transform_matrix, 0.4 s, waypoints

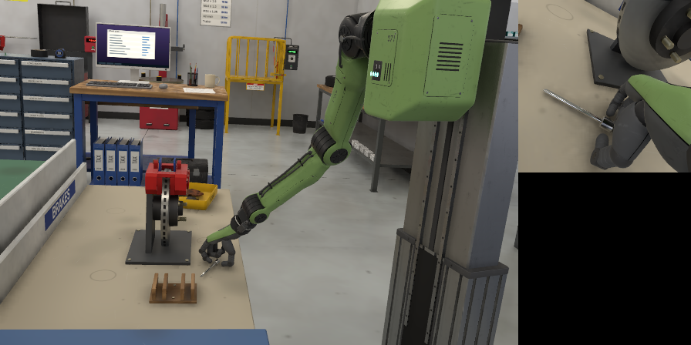R 306 -482 -3, 4 4 -100, 72 -69 0, 18, tips 17 24 106, 17 70 108, 6 43 74, -10 40 66. Base. Camera 746 923 679, -36 -90 -25, -93 35 6
matrix: 0.690 0.723 0.036 0.306 0.722 -0.691 0.039 -0.482 0.053 -0.001 -0.999 -0.003; gripper: 0.018; thumb: 0.017 0.024 0.106; index: 0.017 0.070 0.108; middle: 0.006 0.043 0.074; ring: -0.010 0.040 0.066
base: 0.000 0.000 0.000

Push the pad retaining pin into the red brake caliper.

matrix: 0.690 0.723 0.035 0.307 0.722 -0.691 0.039 -0.484 0.052 -0.001 -0.999 -0.004; thumb: 0.017 0.024 0.107; middle: 0.006 0.043 0.073
